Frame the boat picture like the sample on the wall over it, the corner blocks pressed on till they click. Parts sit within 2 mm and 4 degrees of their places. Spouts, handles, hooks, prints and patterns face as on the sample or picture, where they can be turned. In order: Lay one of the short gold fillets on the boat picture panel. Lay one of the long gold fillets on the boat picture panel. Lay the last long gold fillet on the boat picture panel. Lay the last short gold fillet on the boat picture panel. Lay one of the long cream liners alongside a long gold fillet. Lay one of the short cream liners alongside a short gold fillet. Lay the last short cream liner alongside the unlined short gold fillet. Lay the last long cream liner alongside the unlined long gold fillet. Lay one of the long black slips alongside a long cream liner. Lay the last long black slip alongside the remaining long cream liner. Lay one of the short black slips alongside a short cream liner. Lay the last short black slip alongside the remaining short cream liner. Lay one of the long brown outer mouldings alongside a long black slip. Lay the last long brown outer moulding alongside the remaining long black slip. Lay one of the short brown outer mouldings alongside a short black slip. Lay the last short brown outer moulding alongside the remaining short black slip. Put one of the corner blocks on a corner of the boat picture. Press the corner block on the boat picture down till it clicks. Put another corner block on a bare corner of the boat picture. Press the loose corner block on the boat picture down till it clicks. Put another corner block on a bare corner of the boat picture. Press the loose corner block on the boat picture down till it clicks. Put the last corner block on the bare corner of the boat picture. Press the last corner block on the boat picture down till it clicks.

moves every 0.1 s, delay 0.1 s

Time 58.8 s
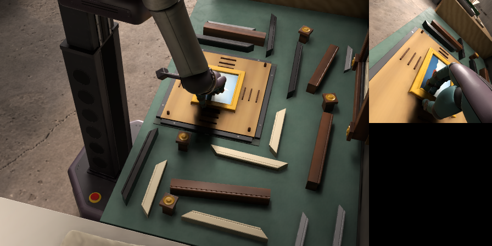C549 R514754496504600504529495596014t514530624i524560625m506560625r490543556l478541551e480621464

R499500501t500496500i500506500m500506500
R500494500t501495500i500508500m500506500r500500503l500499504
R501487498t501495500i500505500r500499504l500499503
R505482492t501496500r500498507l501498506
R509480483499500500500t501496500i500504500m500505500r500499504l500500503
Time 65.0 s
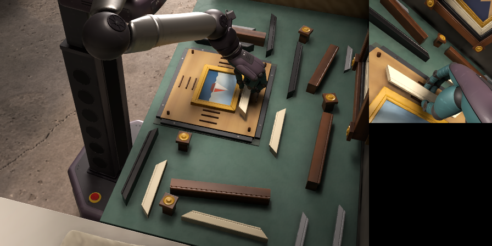C549 R545751507498600500596502474018t515529624i524562625m506563625r490543556l478542551e459665455

R492503503
R494503502
R495503501
R497503501
R498503501t502516495i498492497m499492497
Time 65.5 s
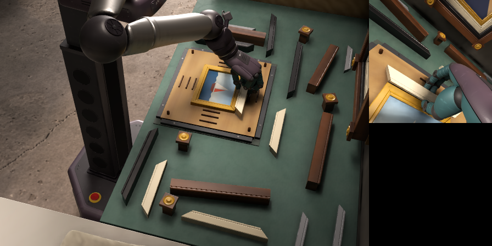C549 R543752507499600500596501472018t515529624i524562625m506563625r490543556l478542551e457667455

Rt501506499i499497499m500497499
R500502501t500499500i500501500m500501500
Rt500497500i501503500m500503500e499505501
R500500500t500495500i500505500m500505500
R499496500t500493500i500507500m500506500r500498504l500498504
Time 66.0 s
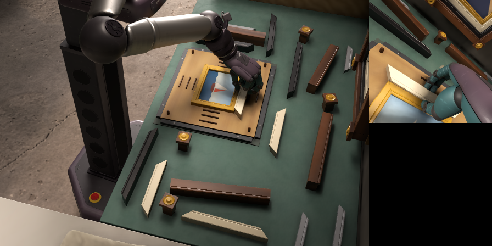C549 R543753507499600500596501472022t515528624i524565626m506565626r490543556l478542551e457667455

R500491498t501493501l500499503
R505486492t500496500i500502500m500502500r500498507l501498506
R510484483t500501500r500500504l501499503e500478498
R518488470m500499500r500500502l500500502e502474498
R524493459r500500502l500500502e503474498
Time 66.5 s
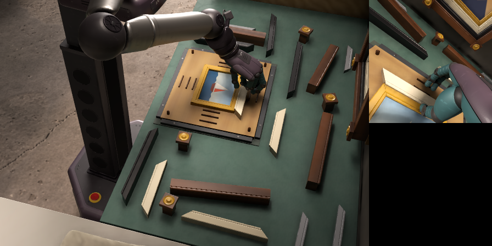C549 R544749505499600500596501472034t515521624i524571626m506571626r490541562l479539556e457664455

R529497449e509471499
R533498444501499500500t500501500r500500502e514472500
R533498444r500500502l500500502e519472501
R531499448e520475501
R525503457500500500500e519485501
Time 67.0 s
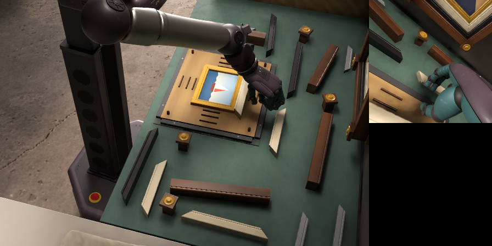C549 R556748486498600500596502473031t515524624i524570626m506570626r490541565l478539558e461652454

R519508467r500499501
R511511480l501500500
R506511490
R501508497
hold
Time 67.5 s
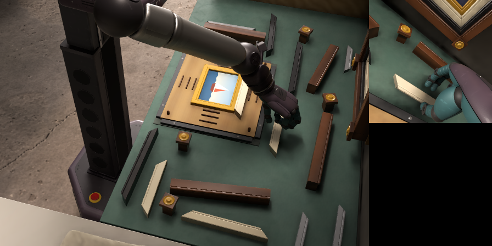C549 R563751473498600501596502473031t515524624i524570626m506570626r490540566l479539560e467649455

hold
hold
hold
R500505501
R500510501
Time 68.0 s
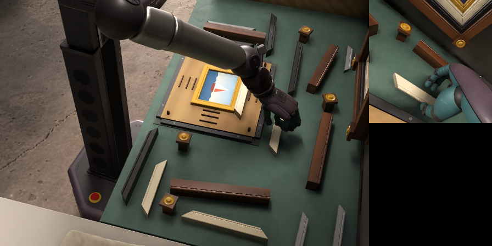C549 R563752473498600501596502473031t515524624i524570626m506570626r490540566l479539560e467650455

R500514501
R500513500
hold
R500504501t500505500i500494500m500495500
hold
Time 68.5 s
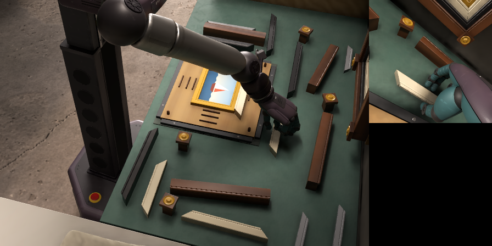C549 R564757473498600500596502473029t515525624i524569626m506569626r490540566l479539560e468654455

Ri500494500m500494500
Rt500504500i499494500m500494500
Rt500499500i499499500m500497500
Rt501508498i499496499m500497498r500500499l500500499
Rt501517495i499494498m499494497r500500497l500500497
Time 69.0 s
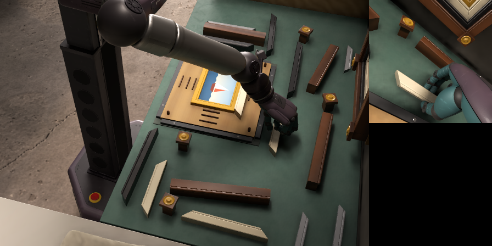C549 R564757473498600500596502473021t515527625i523563626m506563626r490540566l479539559e468655455

Rt502523493i499490497m499492496
R499498500t502521493m499491496r500500497
R499490500t502521493i499489496m500489496r500500497l501501498e497494500
R499480502r500500497l501501498e496484500
R498466509500497500500r500500497l501501498e498469502
